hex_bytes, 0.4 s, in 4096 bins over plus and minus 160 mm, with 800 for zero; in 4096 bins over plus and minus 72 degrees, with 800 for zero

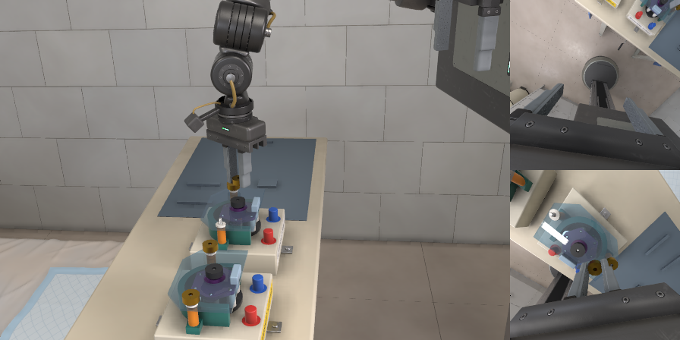R -53 493 1035, 0 100 0, -73 0 69, 23. L 283 221 853, 0 100 0, -18 0 98, 110. Base. Camera 623, -2 42 91, 100 4 0

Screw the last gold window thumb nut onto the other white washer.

AA76A78087FC7F96B6FF6800800800800800800000800800800
